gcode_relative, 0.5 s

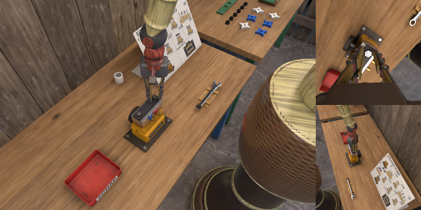R 540 -53 195, 0 0 -100, -96 -27 0, 25. Camera 354 503 902, 18 -58 -80, -96 -29 0

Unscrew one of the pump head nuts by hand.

G91 G1 X-0.2 Y0.4 Z-0.7 A-0.1 B0.1 C-55.2 S12.4
